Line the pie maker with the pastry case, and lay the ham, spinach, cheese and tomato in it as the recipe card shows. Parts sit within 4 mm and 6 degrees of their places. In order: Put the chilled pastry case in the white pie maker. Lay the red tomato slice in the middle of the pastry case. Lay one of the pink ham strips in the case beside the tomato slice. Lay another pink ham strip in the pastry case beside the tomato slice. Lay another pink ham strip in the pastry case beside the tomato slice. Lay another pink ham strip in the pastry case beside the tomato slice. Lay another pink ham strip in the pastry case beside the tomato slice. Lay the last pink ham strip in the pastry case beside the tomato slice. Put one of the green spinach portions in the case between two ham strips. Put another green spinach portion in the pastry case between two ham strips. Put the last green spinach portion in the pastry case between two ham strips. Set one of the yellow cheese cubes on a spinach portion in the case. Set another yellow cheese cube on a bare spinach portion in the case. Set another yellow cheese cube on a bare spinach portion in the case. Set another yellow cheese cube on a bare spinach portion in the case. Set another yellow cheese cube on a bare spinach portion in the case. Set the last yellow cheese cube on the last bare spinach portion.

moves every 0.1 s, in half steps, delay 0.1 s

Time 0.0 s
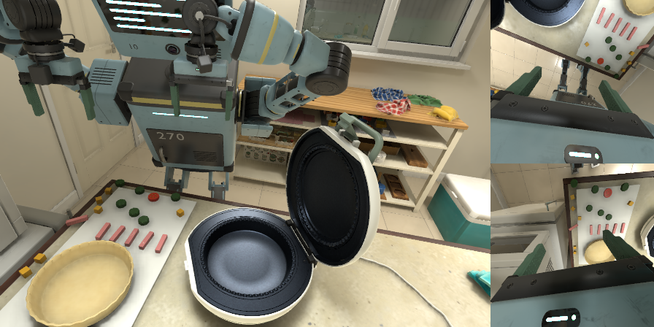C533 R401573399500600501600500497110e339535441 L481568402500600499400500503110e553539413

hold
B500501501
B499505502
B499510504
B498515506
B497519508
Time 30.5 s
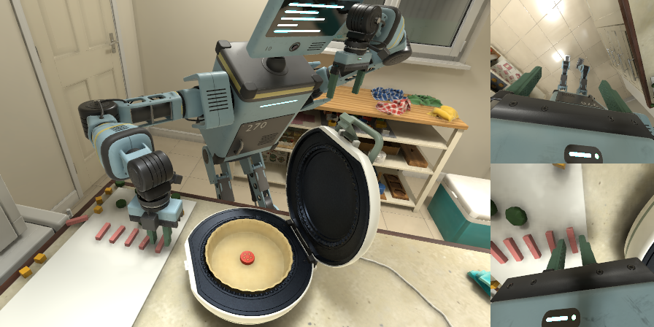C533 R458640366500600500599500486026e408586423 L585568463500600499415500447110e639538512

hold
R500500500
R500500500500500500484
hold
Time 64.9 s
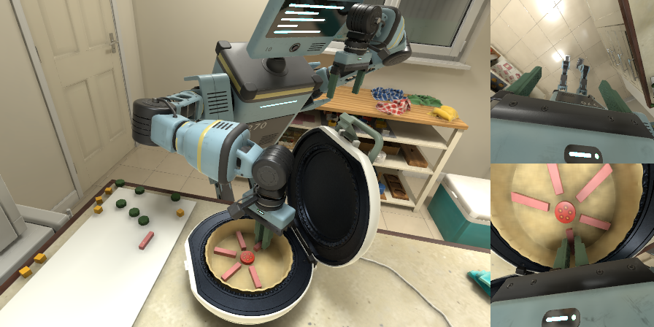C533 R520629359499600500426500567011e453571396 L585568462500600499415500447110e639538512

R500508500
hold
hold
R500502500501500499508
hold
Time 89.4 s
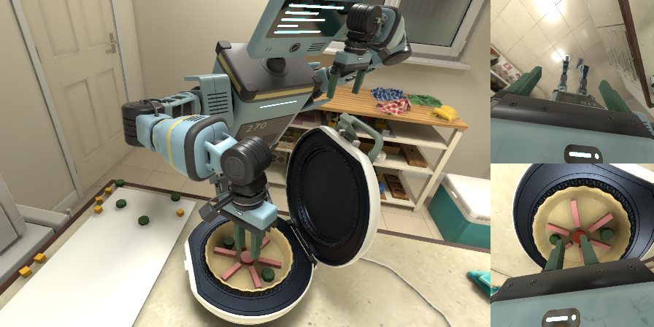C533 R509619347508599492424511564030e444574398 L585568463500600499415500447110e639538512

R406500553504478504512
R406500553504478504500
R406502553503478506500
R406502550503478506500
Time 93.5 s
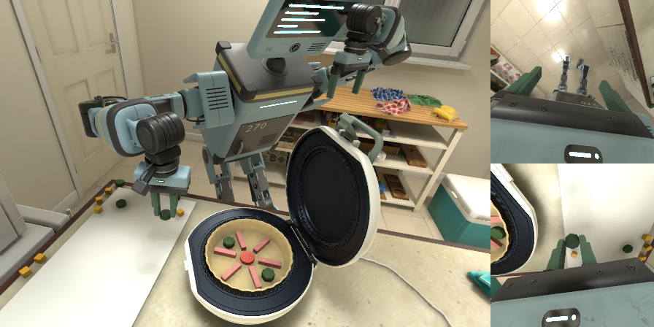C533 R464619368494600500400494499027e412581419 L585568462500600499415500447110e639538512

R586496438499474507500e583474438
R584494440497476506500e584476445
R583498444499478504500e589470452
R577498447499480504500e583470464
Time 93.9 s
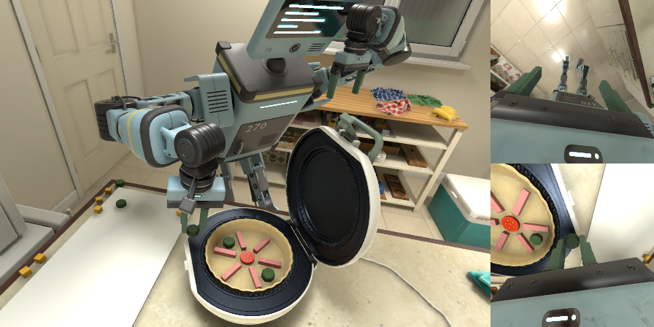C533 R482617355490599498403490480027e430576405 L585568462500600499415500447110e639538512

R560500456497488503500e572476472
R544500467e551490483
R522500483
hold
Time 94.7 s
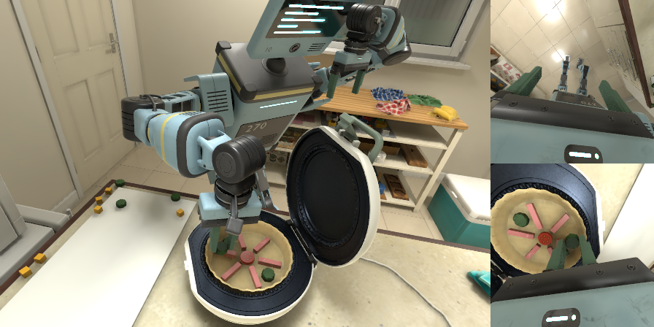C533 R497617345488599496405488471027e447571398 L585568463500600499415500447110e639538512

R504520501
R509540503
R506546500
R500538500500498500500
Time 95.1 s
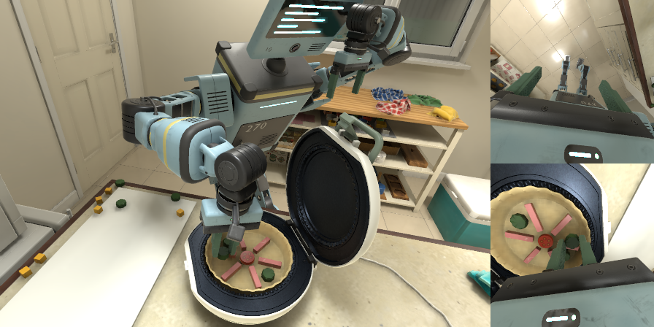C533 R498623345488599496405488471027e447572398 L585568463500600499415500447110e639538512

R497530500
R497522500
R499514499
R499508499
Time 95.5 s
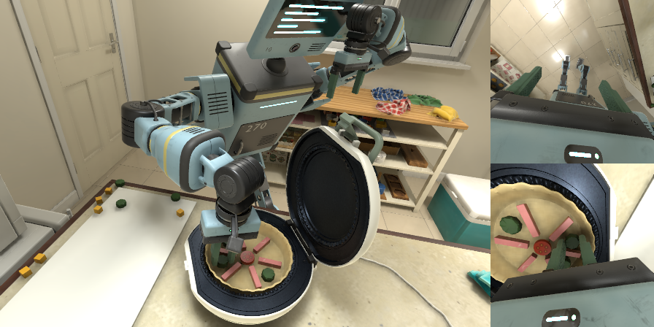C533 R498628345488599496405488470027e446574398 L585568463500600499415500447110e639538512

R500504500
hold
hold
R500502500500500500504
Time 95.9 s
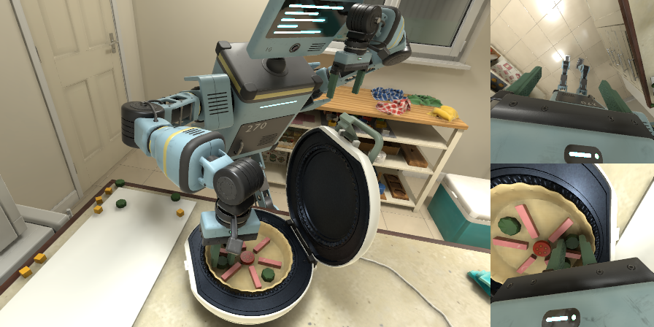C533 R498629345488599496405488470027e446574398 L585568463500600499415500447110e639538512

hold
R501486501
R504460501
R490450513e490488504
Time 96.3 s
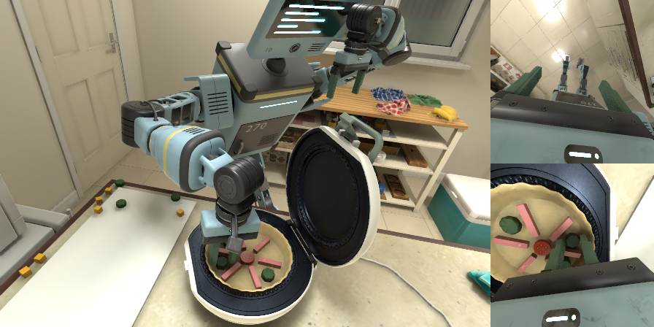C533 R498627345488599496405488470031e446574398 L585568462500600499415500447110e639538512

R461462532e455496517
R430480546501500499500e420510533
R413492557501500496500
R409496562501500496500
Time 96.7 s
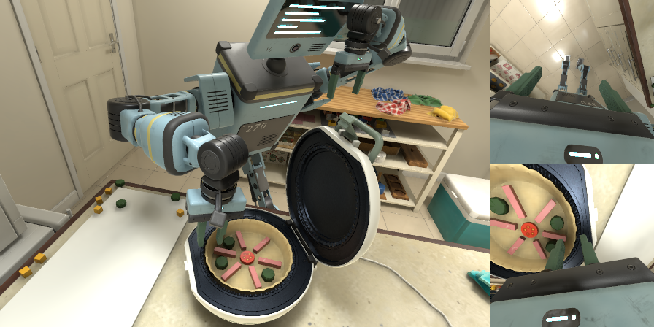C533 R488620352489599496405489470031e437573402 L585568463500600499415500447110e639538512

R409500565503500497500
R409500565503500497511
R407500566503498494500
R406502565
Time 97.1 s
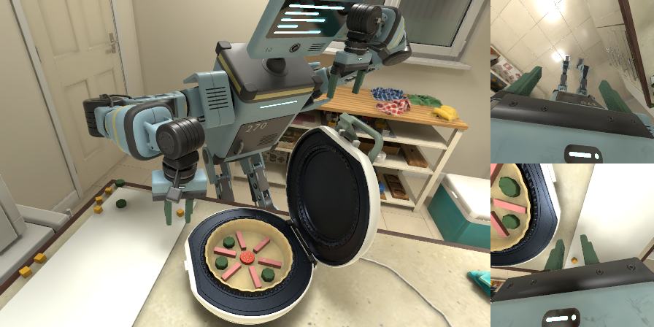C533 R468620366492600497405492470039e417579415 L585568463500600499415500447110e639538512

R406502565503500497500
R406504565503500497500
R407506566504498496500e447552588
R409510565503498494500e457544590
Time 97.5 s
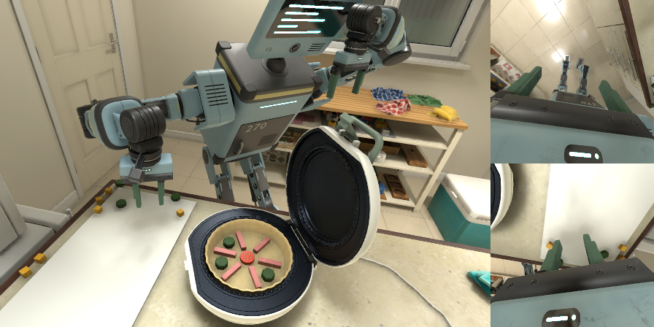C533 R445620382497600498405496469042e399593437 L585568463500600499415500447110e639538512

R407516563e461534597
R412526562503500497500e467518599
R417534556e471498604
R434542545501500499500e483502586
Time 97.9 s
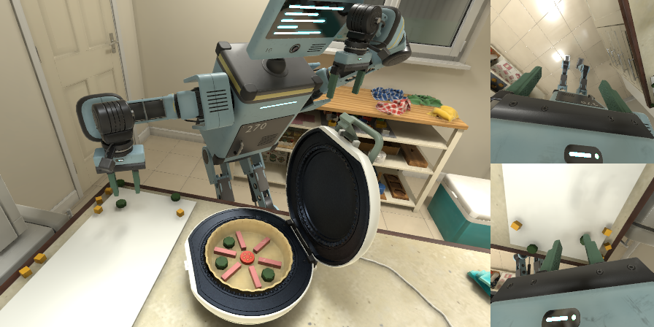C533 R428625394499600499405499468042e393598453 L585568463500600499415500447110e639539512

R459546527e492506557
R483538511
R494518503
hold
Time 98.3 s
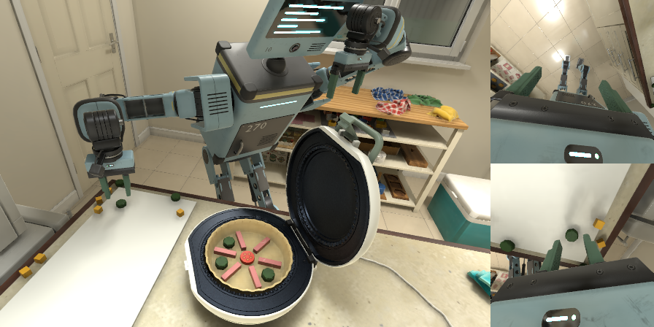C533 R421633399500600500405500468042e390598467 L585568462500600499415500447110e639538512

hold
R501516501
R503530503
R501530501
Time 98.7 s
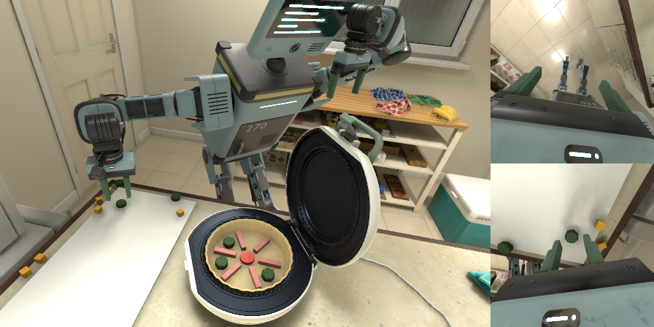C533 R421635399500600500405500468042e390598467 L585568463500600499415500447110e639538512

R500522500
R500514500
hold
R500502500
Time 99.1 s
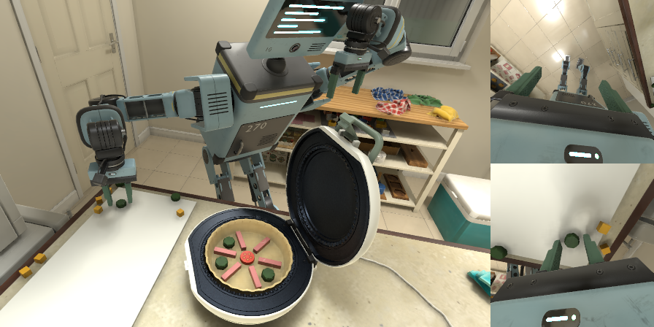C533 R421639400500600500405500468042e390599469 L585568463500600499415500447110e639538512

R500502500500500500484
hold
hold
hold
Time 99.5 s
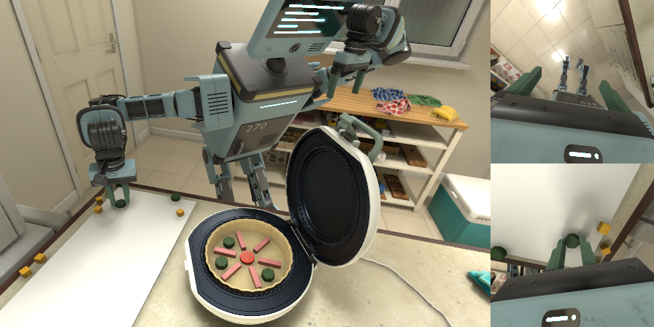C533 R421640400500600500405500468027e390599469 L585568463500600499415500447110e639538512

R500500500500500500497
hold
R501496501500500500496
R503474500500500500509
R510450496500500500490
R530434487
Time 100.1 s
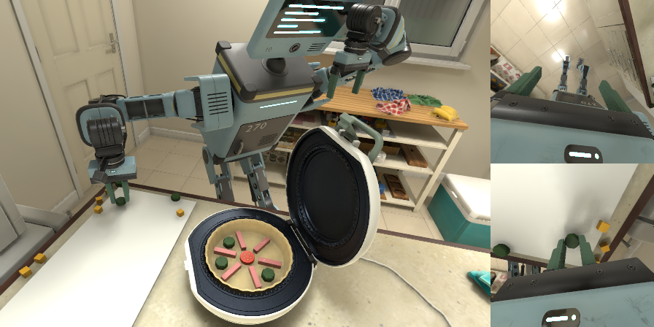C533 R421636400500600500405500468026e390599468 L585568463500600499415500447110e639538512

R552432478501500499500
R573442468
R584456462501500496500
R591470458
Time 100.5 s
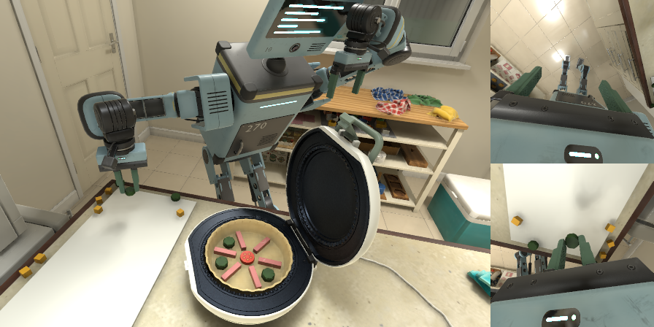C533 R436622393501600500405501468025e393594451 L585568463500600499415500447110e639538512

R569484470
R531494488
R504498499500500497500
hold
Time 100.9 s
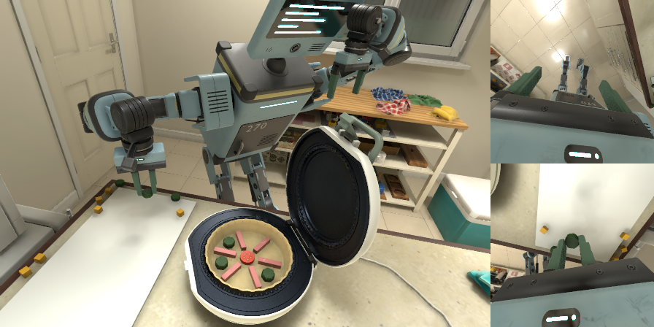C533 R445619389502600500405502468025e396592442 L585568462500600499415500447110e639538512

hold
hold
R518492493
R538486484
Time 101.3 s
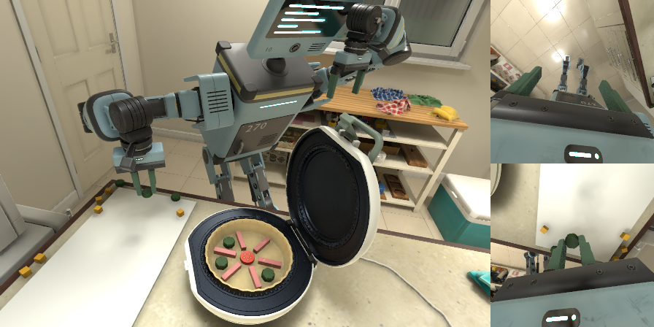C533 R445619389503600501405503468025e396592443 L585568462500600499415500447110e639538512

R563488472
R582496462501500499500
R594500458500500497500
R597500458501502496500
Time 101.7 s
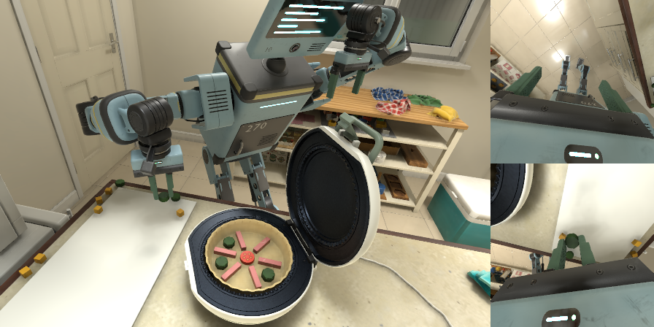C533 R460617382503600501405503468025e402588431 L585568463500600499415500447110e639538512

R597500458500502494500
R597500458500500494500
R597500458501500496500
R597500458501502496500
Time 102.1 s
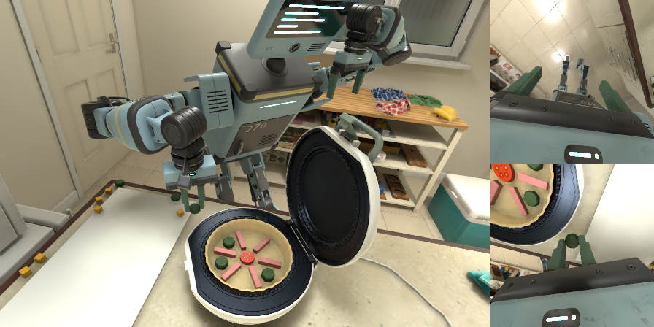C533 R481617373506600502405506469025e414581416 L585568463500600499415500447110e639538512

R597498458500502494500
R597498458500500494500
R596500459
R596500459501500496500e584492460
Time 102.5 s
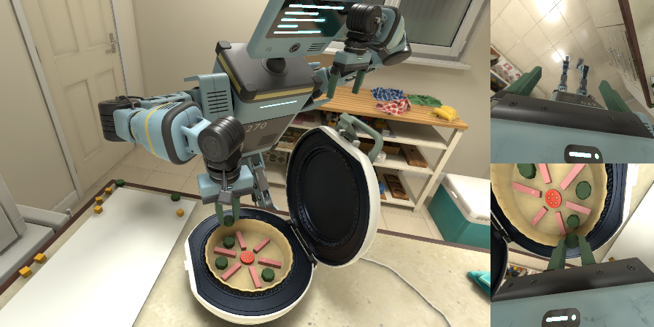C533 R502617364509600503405510470025e431575404 L585568463500600499415500447110e639538512

R593500459
R584502462500502497500
R568502471
R549498478
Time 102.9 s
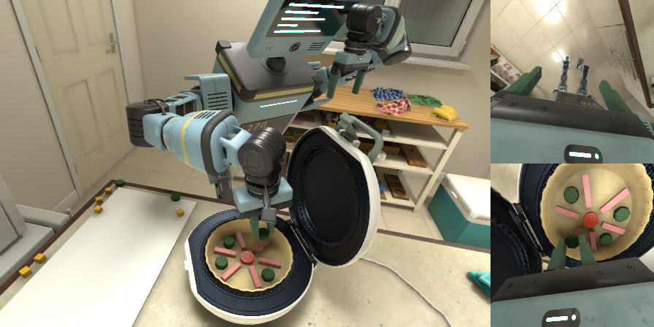C533 R522617356511599504405512471025e450573397 L585568462500600499415500447110e639538512

R524498487499500499500
hold
hold
hold
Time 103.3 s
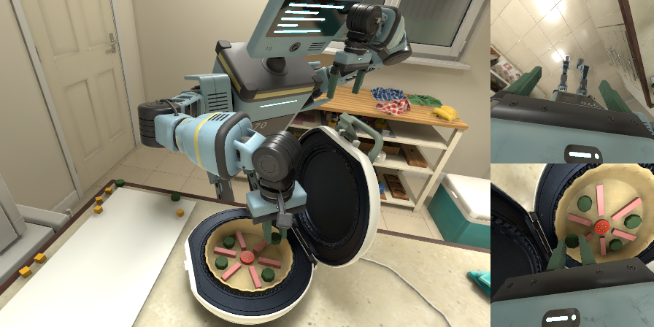C533 R526617354511599504405512471025e457572395 L585568463500600499415500447110e639538512

hold
R497518500
R494538500
R497544500e493524496
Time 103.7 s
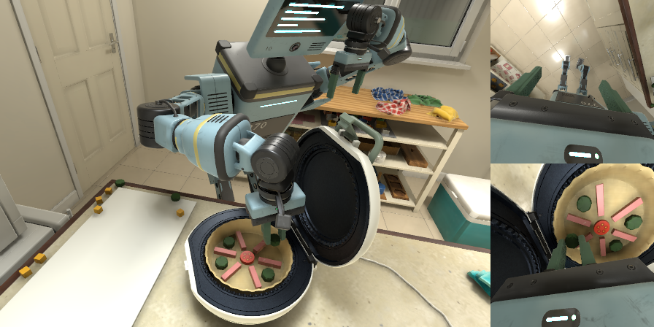C533 R526620354511599503405512471025e457572395 L585568463500600499415500447110e639538512

R501538501
R504530501
R504520501
R501514501e501494499
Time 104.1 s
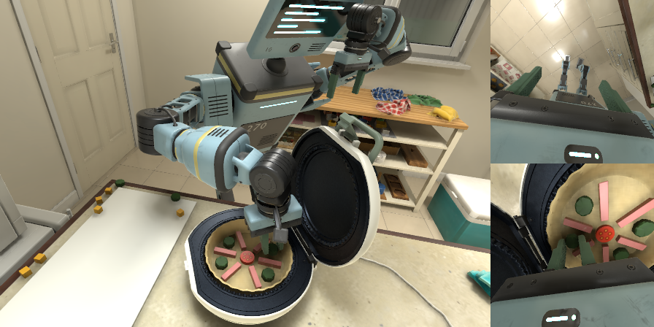C533 R526627354511599503405512471025e456576395 L585568462500600499415500447110e639538512

R500508500e500490500
Re500494500
hold
hold
R500500500500498500510
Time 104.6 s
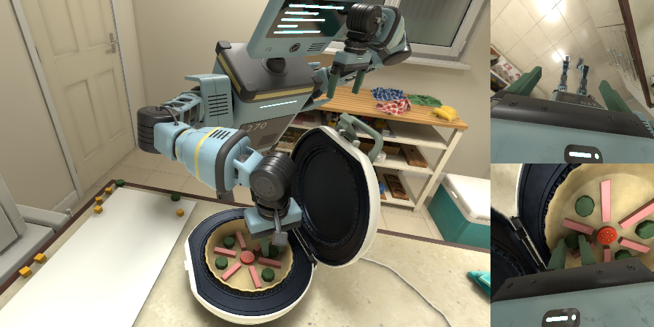C533 R526629354512599504405512471025e456575395 L585568463500600499415500447110e639538512

R500500500500498500506
R500500500500500500500
hold
R500496500
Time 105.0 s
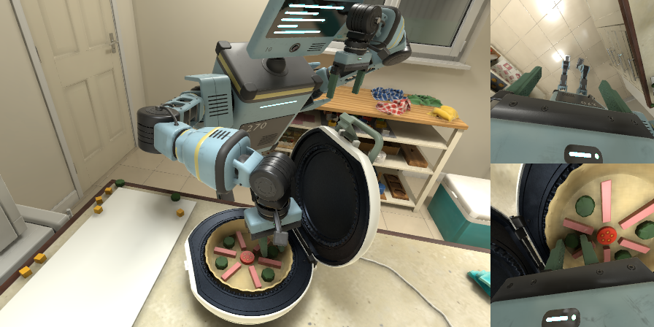C533 R526629354512599504405512470031e456575395 L585568463500600499415500447110e639538512

R493472504
R483450514
R457454536500496500500
R430472560500492503500
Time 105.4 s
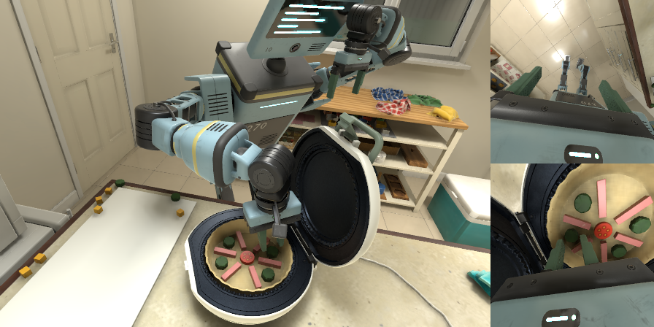C533 R525623355512599503405512470031e454573396 L585568462500600499415500447110e639538512

R413486572499486504500e406506534
R412496573499480504500e407518538
R410500572499478504500e409520545
R410500572499476504511e411524550
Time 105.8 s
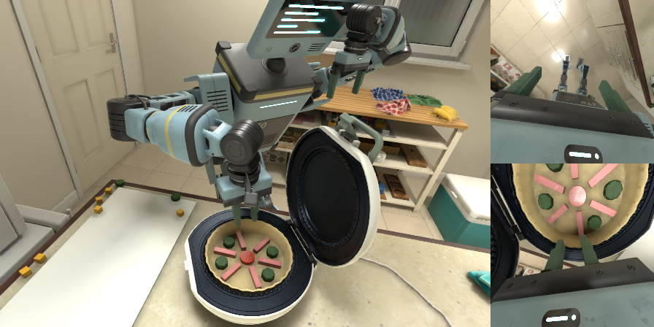C533 R508619369509600503408510461031e435573403 L585568463500600499415500447110e639538512

R410502574500476506500
R410502574499476507500
R410504574497476506500
R410508572497476506500
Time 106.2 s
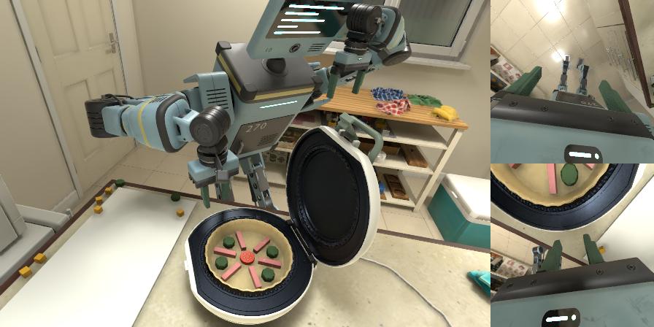C533 R489619385505600503416506445042e417579414 L585568463500600499415500447110e639538512

R410512572499476504500
R413520572499476504500
R417532567497478506500e443552593
R426542559499482504500
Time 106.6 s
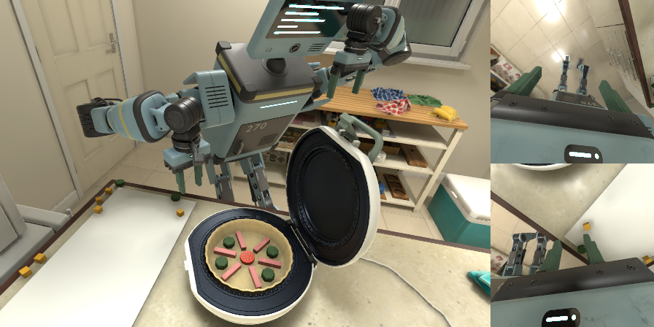C533 R470622400503600501427502431042e402589431 L585568463500600499415500447110e639538512

R450548540500490503500
R475546520500496503500
R490528507
hold
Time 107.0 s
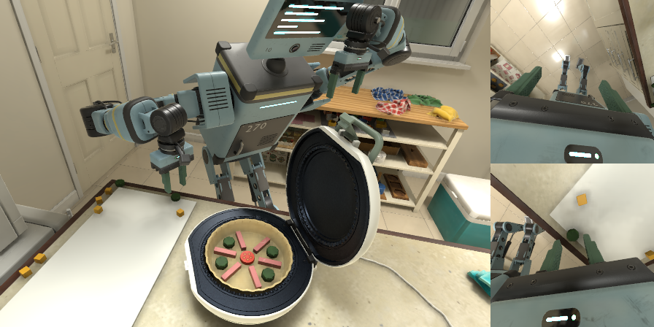C533 R458632409500600500433500425042e395597447 L585568463500600499415500447110e639539512

hold
hold
R499516501
R499532501
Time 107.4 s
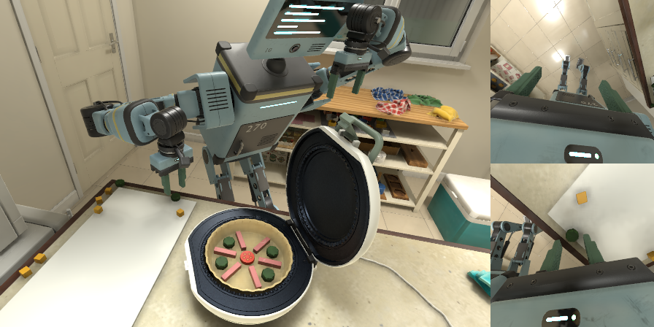C533 R458633410500600500433500425042e394598448 L585568463500600499415500447110e639539512

R499532501
R500522500
R501512501
R500506500
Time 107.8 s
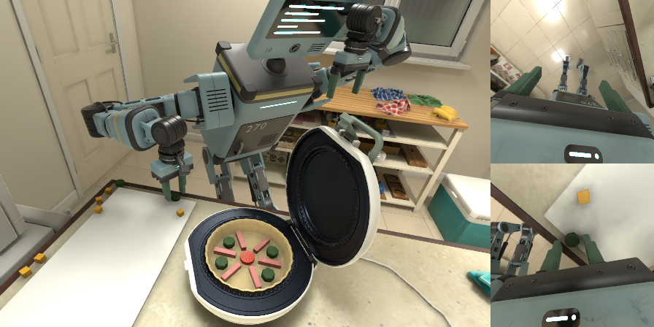C533 R458639410500600500433500425042e394598450 L585568463500600499415500447110e639539512

R500504500
hold
R500500500
R500500500500498500484
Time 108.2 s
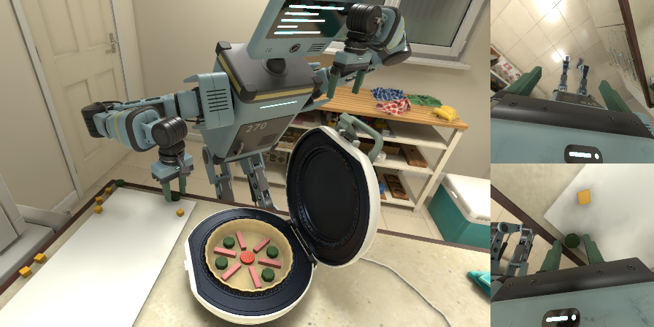C533 R458640410500600500433500425042e394598450 L585568463500600499415500447110e639539512

hold
hold
R500500500500500500497
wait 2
R500494500500500500496
